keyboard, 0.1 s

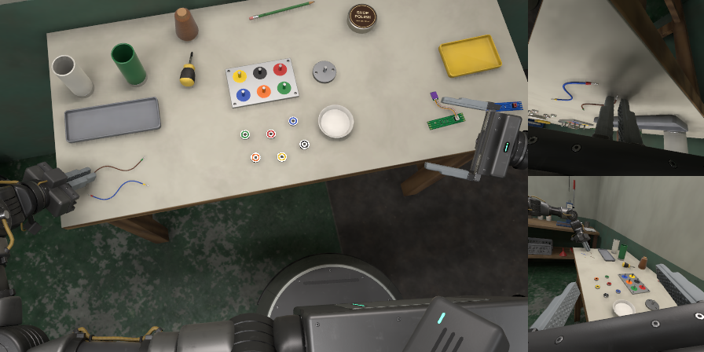R 324 746 273, -97 7 23, 18 -42 89, 110. L -395 959 251, 47 72 51, -74 0 68, 8. Camera 974, 0 97 25, 100 -1 0

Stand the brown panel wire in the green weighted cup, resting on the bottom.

L> x8
